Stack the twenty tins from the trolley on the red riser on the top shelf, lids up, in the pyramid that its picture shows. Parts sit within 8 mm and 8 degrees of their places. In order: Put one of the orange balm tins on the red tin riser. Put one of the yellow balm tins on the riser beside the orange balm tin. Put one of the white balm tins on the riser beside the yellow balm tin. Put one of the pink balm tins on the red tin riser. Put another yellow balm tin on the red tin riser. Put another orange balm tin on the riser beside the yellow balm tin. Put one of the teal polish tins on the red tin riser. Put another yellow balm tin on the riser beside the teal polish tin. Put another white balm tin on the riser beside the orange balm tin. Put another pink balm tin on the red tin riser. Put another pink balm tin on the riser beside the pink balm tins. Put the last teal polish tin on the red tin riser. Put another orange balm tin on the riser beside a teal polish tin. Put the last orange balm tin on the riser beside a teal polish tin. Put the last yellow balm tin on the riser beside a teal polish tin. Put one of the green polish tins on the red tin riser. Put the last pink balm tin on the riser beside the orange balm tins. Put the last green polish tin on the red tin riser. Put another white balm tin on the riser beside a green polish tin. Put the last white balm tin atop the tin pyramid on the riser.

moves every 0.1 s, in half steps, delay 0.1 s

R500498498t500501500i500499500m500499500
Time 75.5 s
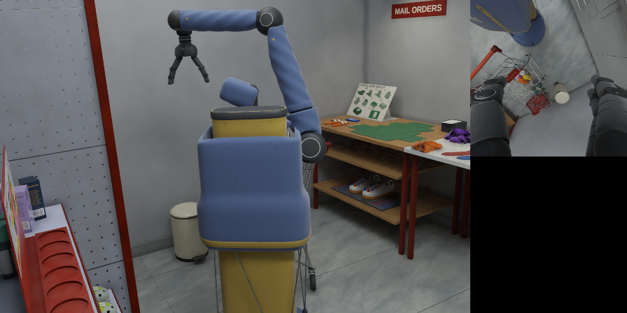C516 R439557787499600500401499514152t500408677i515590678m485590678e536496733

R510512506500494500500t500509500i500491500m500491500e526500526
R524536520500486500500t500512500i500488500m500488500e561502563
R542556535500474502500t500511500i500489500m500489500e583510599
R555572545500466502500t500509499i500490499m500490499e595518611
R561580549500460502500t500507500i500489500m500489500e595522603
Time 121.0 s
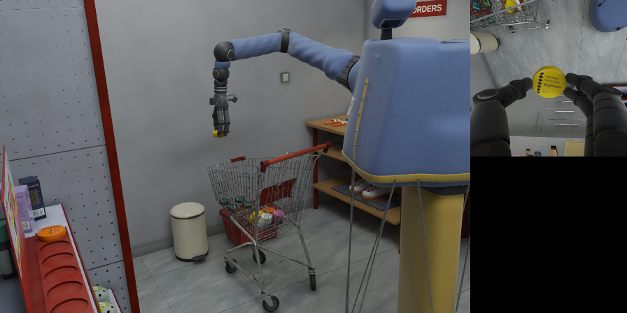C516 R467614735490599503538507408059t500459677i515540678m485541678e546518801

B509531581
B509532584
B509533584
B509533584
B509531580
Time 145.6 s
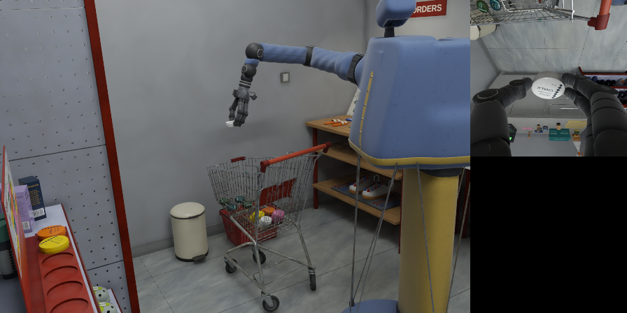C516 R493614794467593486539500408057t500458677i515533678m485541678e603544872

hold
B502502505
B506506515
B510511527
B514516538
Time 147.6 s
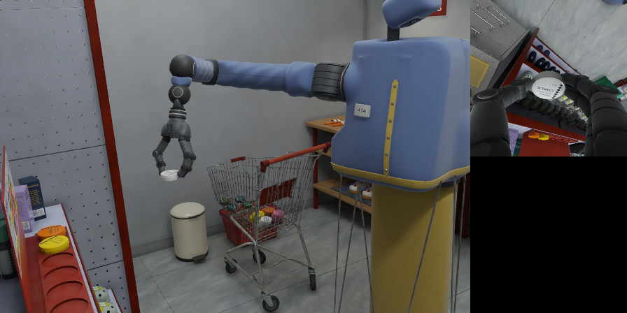C516 R439614598486594468591500458057t500459676i515534678m485542678e469544731

R502498502 B507508519
hold
hold
hold
hold
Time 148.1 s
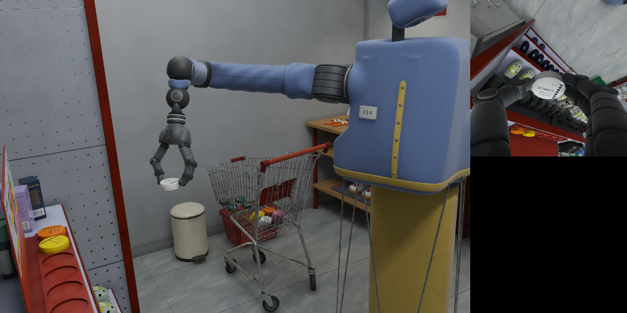C516 R441614581488593467593500464057t500459676i515534678m485542678e463544715

hold
R492490472
R479482452
R467476430
R461474416
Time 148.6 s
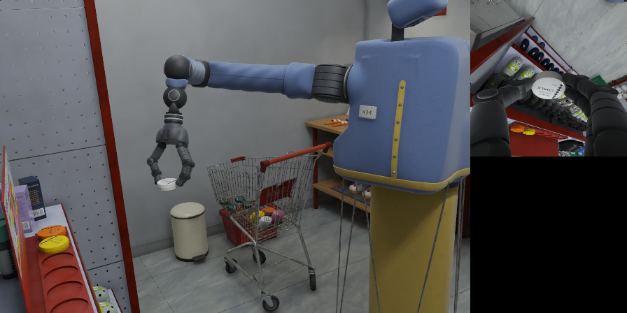C516 R438612576488593466593499464057t500459676i515534678m485542678e460542710

R455472407e469472408
R451470403e473466404
R447468399
R445470399500502504500e479472396
R443470399e487454396
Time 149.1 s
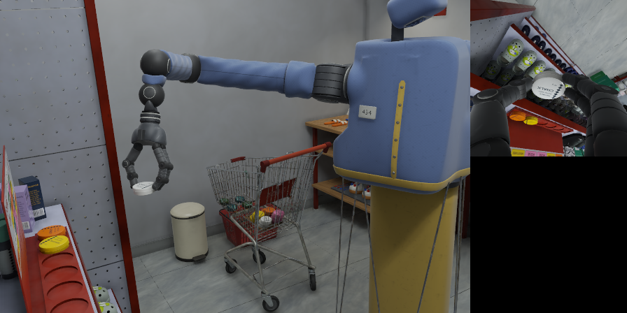C516 R423605549489594467593499464057t500459676i515534678m485542678e450533679

R439472399e491456392
R437474403e495468398
R435478405
R431480405500500504500
R429486407
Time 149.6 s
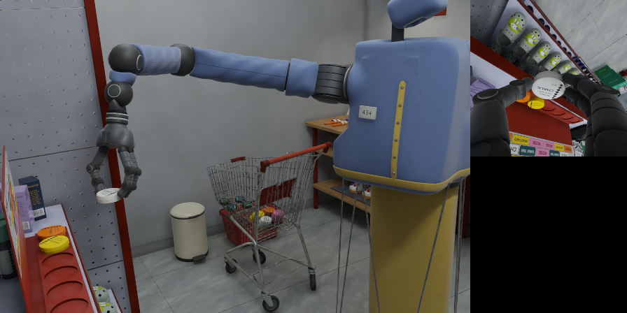C516 R407600525488594467593499464057t500459676i515534678m485542678e448524656

R427492411
R429500421e513496386
R433508435
R443514451
R458522471
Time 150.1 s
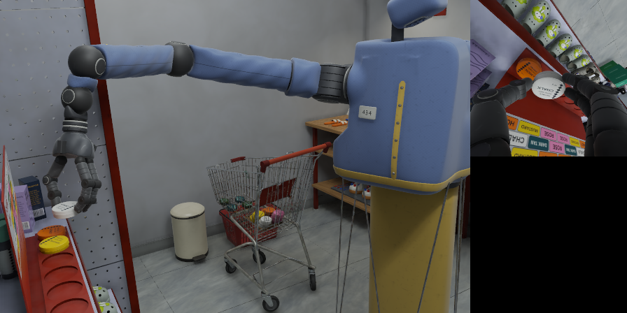C516 R387600503489594468593499464057t500459676i515534678m485542678e450522625

R474522484
R488514496
hold
hold
R504496500
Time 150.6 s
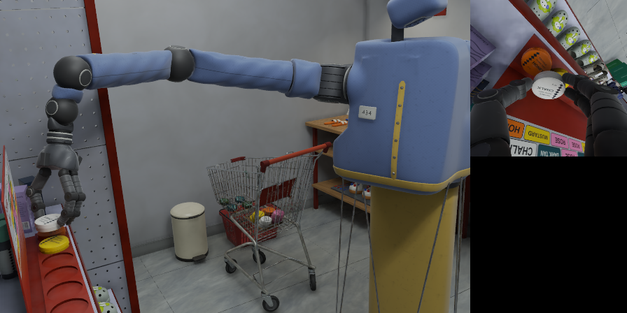C516 R379605498487594468593500464057t500459676i515534678m485542678e451525617

hold
R502506500502500500500
R502514502504500498500
R502520502
R502518502502502500500
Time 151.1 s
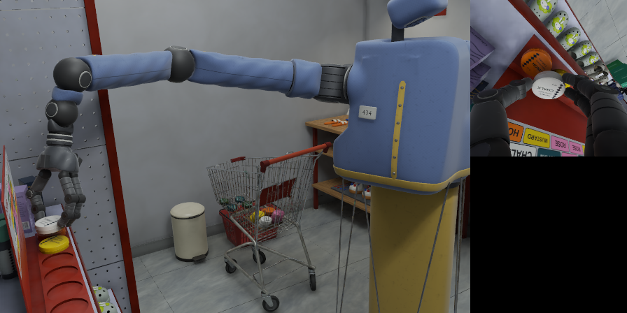C516 R379608498488594469593500464057t500459676i515534678m485542678e451526615

R504514502
R506510502500500500500
R504504502
hold
hold
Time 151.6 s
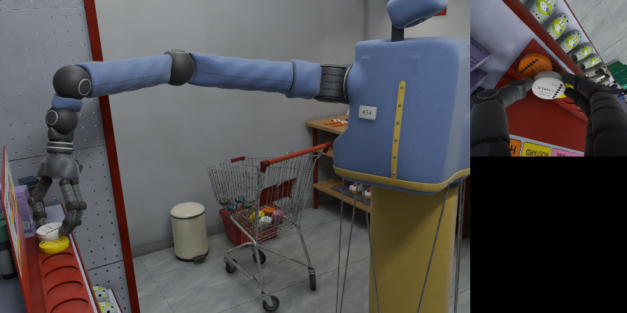C516 R379612499488595470593500463057t500459676i515534678m485542678e451528615

hold
hold
R506496500
R508498498
R508498496
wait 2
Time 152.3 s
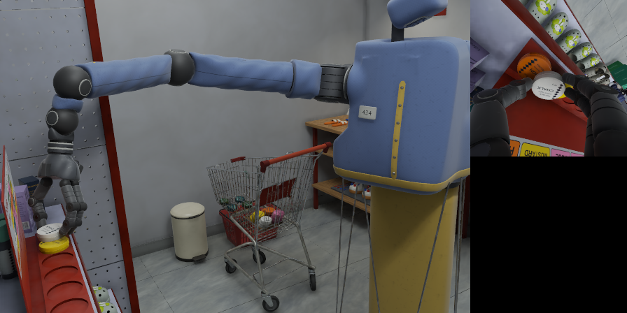C516 R379612498488595470593500463057t500459676i515534678m485542678e451528615

hold
R504494502
R504492502
R502492504
R500494506
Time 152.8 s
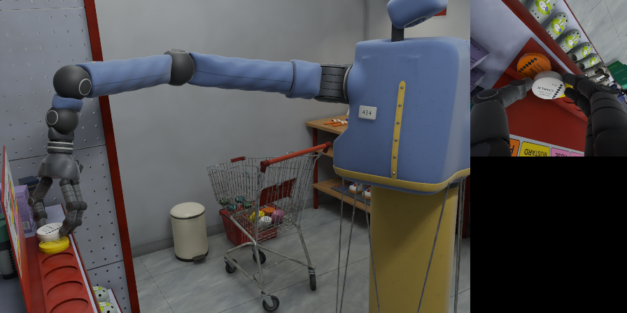C516 R379611498488595470593500463057t500459676i515534678m485542678e451528615

hold
R504498502
R504500502
hold
hold
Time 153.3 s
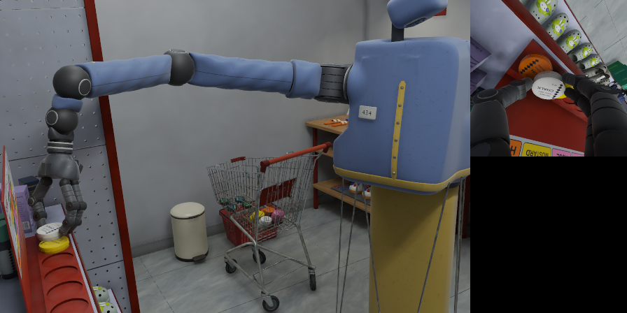C516 R379612499488595470593500463057t500459676i515534678m485542678e451528615

R504496500
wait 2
Rt500509499i500493499m500491499
Rt500503500i500498500m500497500
Rt500499500i500501500m500501500
Rt500498500i500502500m500502500
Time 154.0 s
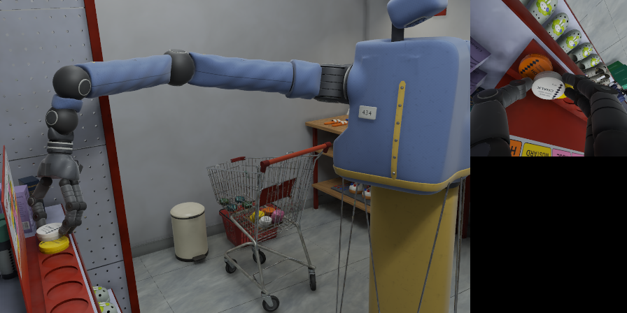C516 R379612499488595470593500463058t500458677i515534678m485542678e451528615

Rt500497500i500504500m500503500
Rt500496500i500505500m500504500
Rt500494500i500511500m500506500
Rt500496500m500503500
Rt500498500m500501500
Rm500499500
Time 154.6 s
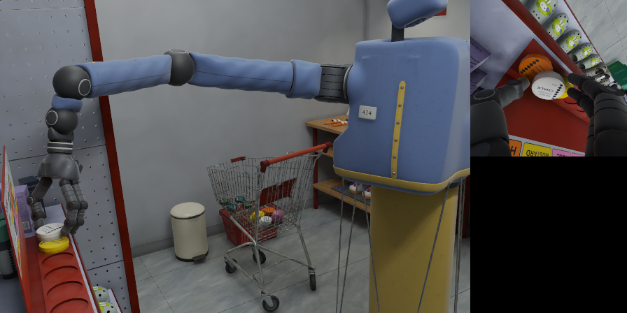C516 R379612499488595470593500463074t500451677i515546678m485548678e451528615

hold
hold
R506478502
R508456504
R524436510
R544430523
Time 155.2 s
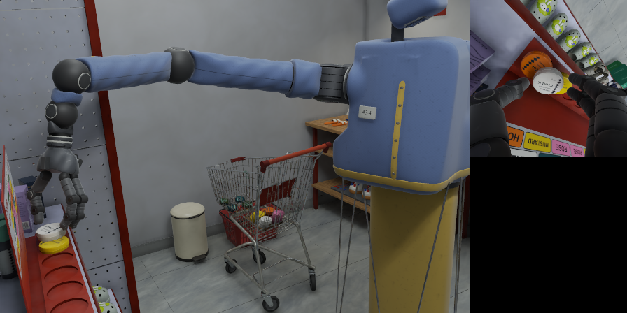C516 R381605500488594469593500463073t500451677i515547678m485548678e451524617

R571440545502500500500e495464560
R591462565504500498500e497454584
R597486583506500496500e493474592
R593502595506498496500e497476600
R585516603506498496500e497488600
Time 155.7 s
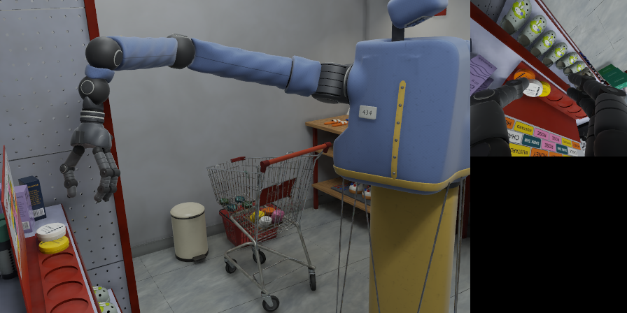C516 R400596515488595472593501463073t500451677i515547678m485548678e451516636

R581520607508500496500e497504596
R577522605508500494500e497518590
R575524605508498494500e501518590
R571526607508498496500
R571526609508500496500
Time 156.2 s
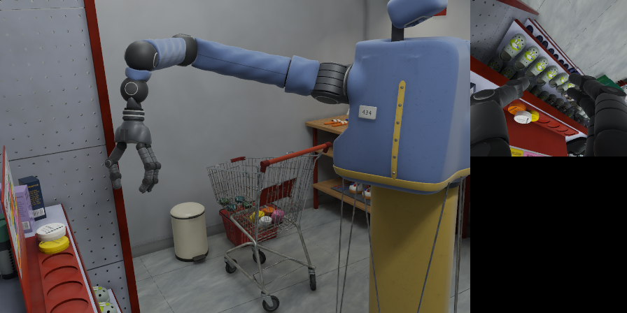C516 R423603545490597477593501464073t500451677i515547678m485548678e452517670

R569530609508500496500
R569530611508500496500e513530590
R565528603508500496500
R561526597506500496500
R551522583506498496500e519520572
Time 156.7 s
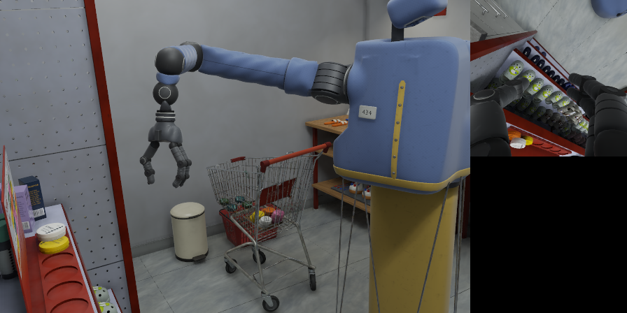C516 R439610570491598482593502464073t500451677i515547678m485548678e455524690

R541518568e521504558
R524508536e512502532
R510502512e502510510
Re498508500
hold
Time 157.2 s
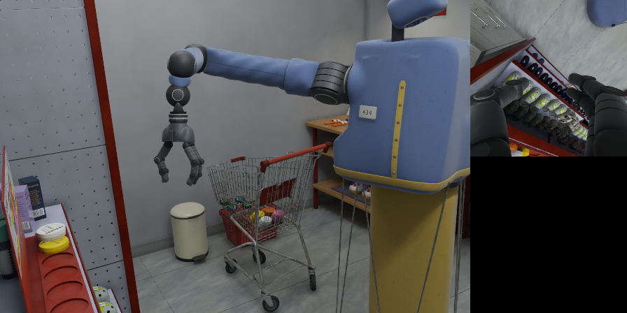C516 R446614582493598484593501464073t500451677i515547678m485548678e459527702

hold
hold
hold
B499499498
B497496491
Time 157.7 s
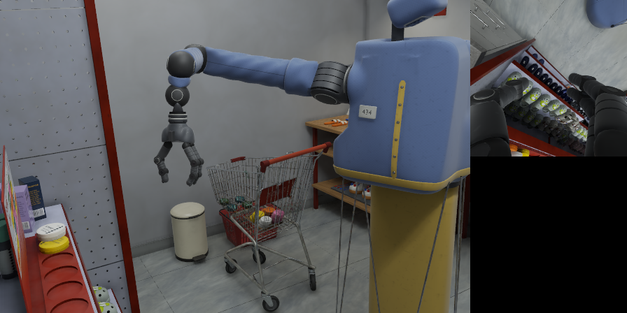C516 R446614582493598484593501464073t500451677i515547678m485548678e459527702

B492493481
B488489470
B484484460
B480481450
B476478442
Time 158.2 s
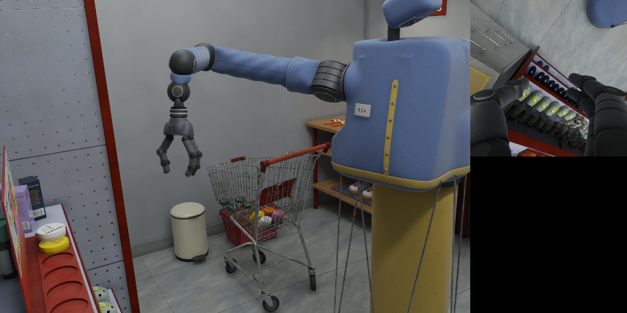C516 R443614617491598485588501453073t500451677i515547678m485548678e471527735

B473476435
B470474429
B468472423
B467471421
B466470419
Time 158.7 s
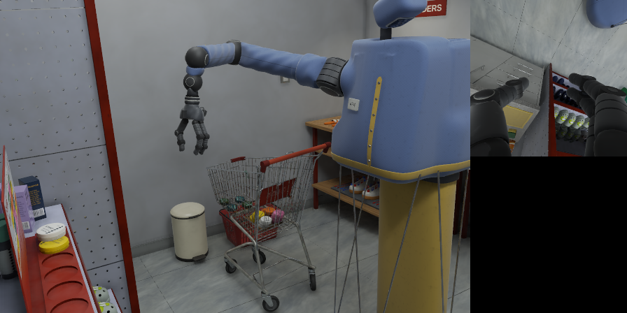C516 R450614690488598488573501431073t500451677i515547678m485548678e508527796

B465470418
B466471420
B468472423
B470473427
B472475432
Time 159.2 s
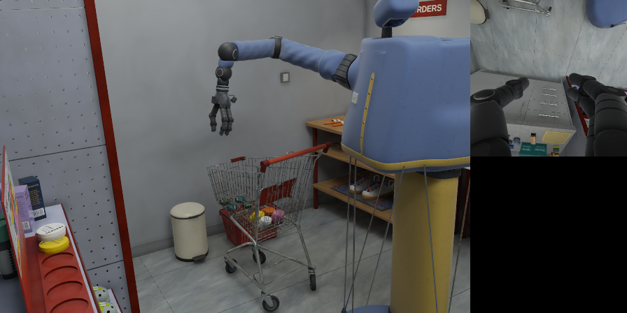C516 R481614764484598492550501413073t500451677i515547678m485548678e566527849

B475478440
B478480447
B482483456
B486487466
B490492476
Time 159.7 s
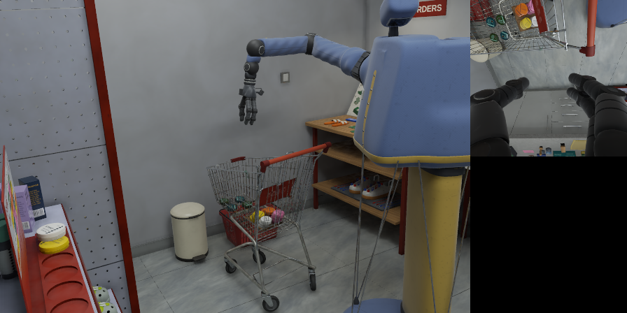C516 R511614806483598494533500406073t500451677i515547678m485548678e609527873

B495495487
hold
hold
hold
hold
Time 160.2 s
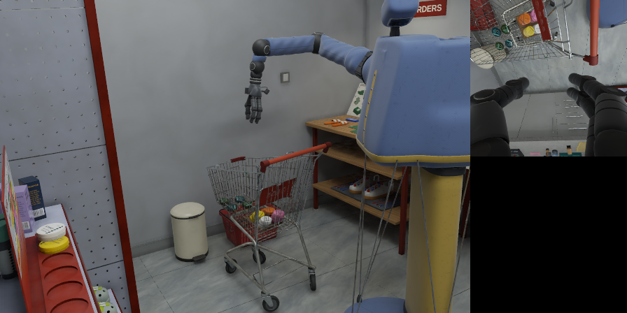C516 R514614810483598495531501405073t500451677i515547678m485548678e615527876

hold
R508518516502492500500t500497500i500503500m500502500
R510542536502482498500
R515562554502474498500
R519572566504468498500
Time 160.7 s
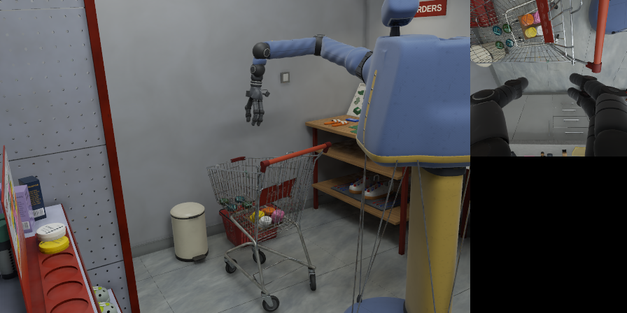C516 R516622817485599494542501409078t500449677i515549678m485549678e619532878

R523584572506460496500m500501500
R523590574506454496500e534536514
R521590574504450496500e528530510
R521592576504448498500e524532508
R519594574504446498500
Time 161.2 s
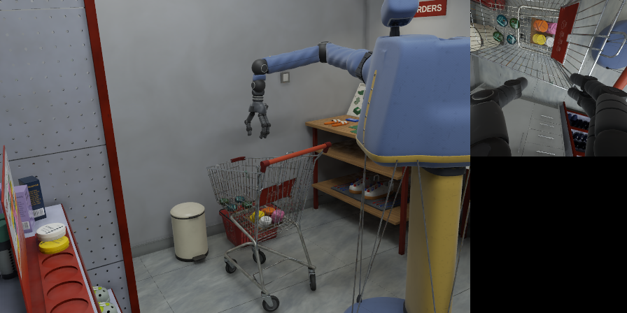C516 R522646837492599492576501435079t500449677i515550678m485550678e627541881

R519596572502444498500
R517598568502442496500
R517600566502440496500e478514496
R511600560500442498500e470508494
R511604556498440498500e462512492
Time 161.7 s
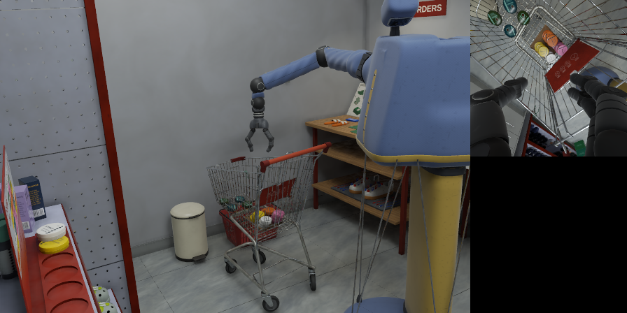C516 R526671854500599490597497478079t500449677i515550678m485550678e625546881

R509606548498442500500e448514487
R507612542498442500500
R504616532496444500500
R504618524496446500500
R512618512496450500500e420536471
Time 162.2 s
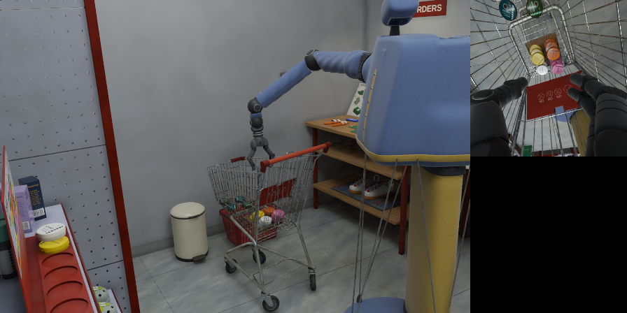C516 R528702865509599488595496530079t500449677i515550678m485550678e611550877

R520614498494452500500
R532610480494456500500
R544606465494462500500
R551602457496474502500
R553598453498484502500
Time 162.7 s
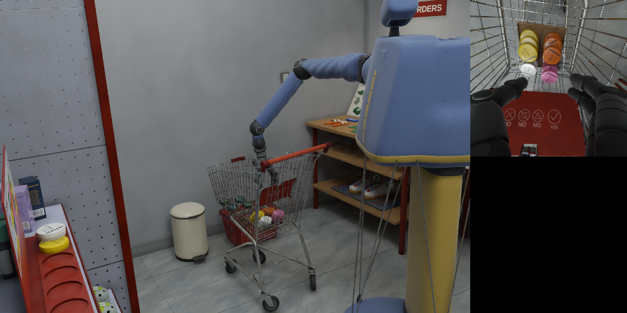C516 R536733862515598486576497565079t500449677i515550678m485550678e594561870

R549586457e476550482
R542578461e478552482
R530564474500500502500e492556488
R520548482e504556494
R512524492e508534498
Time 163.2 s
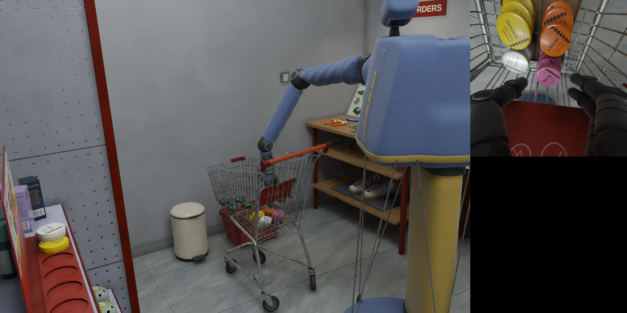C516 R546756852516598486572498569079t500449677i515550678m485550678e590576867

hold
hold
hold
hold
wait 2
R502496502
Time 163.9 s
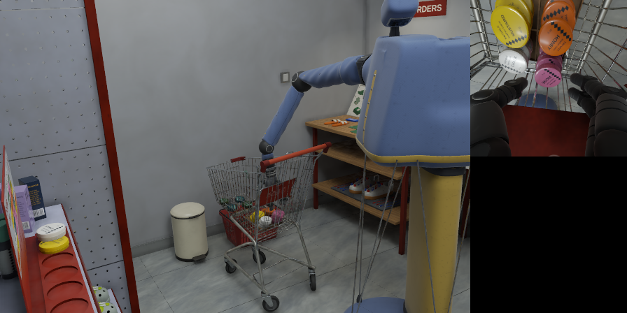C516 R547757852515598486573498569079t500449677i515550678m485550678e591578867

R502496504
hold
hold
R500498496
R500512492e500524494
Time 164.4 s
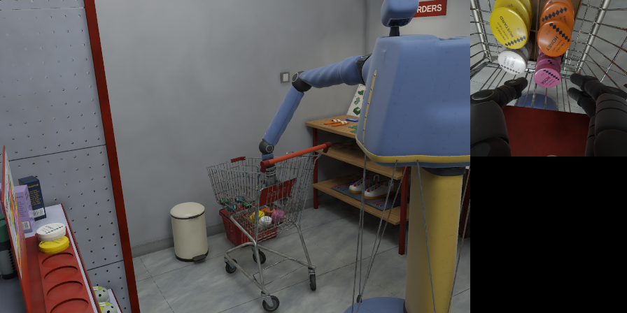C516 R547757853515598486573498569079t500449677i515550678m485550678e591578867

R502526490502500500500e502542492
R506536490e504550490
R506536490e506548490
R508530492e506542492
R508522494e506532494
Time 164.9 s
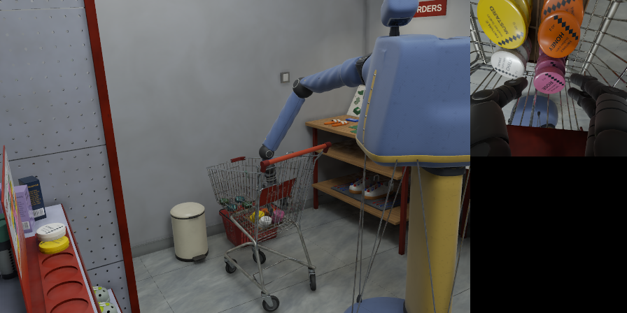C516 R548766851515598487573498569079t500449677i515550678m485550678e592588865

R506510494
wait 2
Rt500505500i500495500m500495500
hold
Rt500505500i500495500m500495500
Rt500505500i500495500m500495500
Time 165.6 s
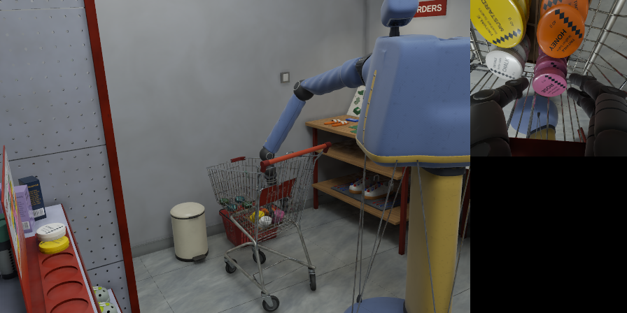C516 R548768850516598487572498569073t500452677i515547678m485547678e593590865

Rt500505500i500495500m500495500
Rt500505500i500495500m500495500
Rt500505500i500495500m500495500
Rt500501500i500499500m500499500
Rt500505499i500496499m500497499
Rt500510498i500493499m500493499
Rt500513497i500490498m500490498
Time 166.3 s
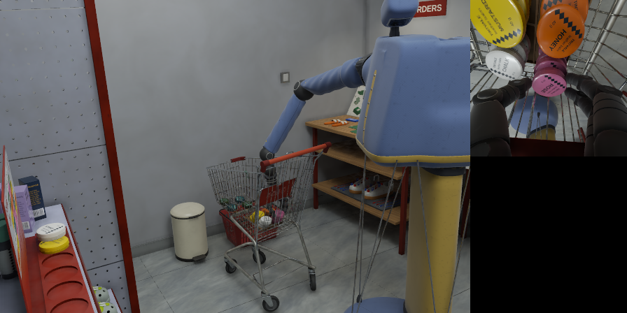C516 R548768850515598487572498569061t500458677i515541678m485542678e593590865

Rm500491499
R500488500t500512498i500489498m500490499
R498472502e516500508
R492448506e530488518
R488428510e524472520
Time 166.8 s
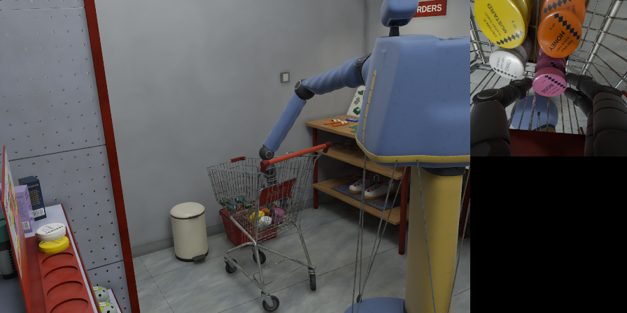C516 R548764851515598487572498569060t500459676i515540678m485542678e595589866

R476410520e514458518
R466402528
R454396539500504500500
R449398545502508500500
R447394545504516500500
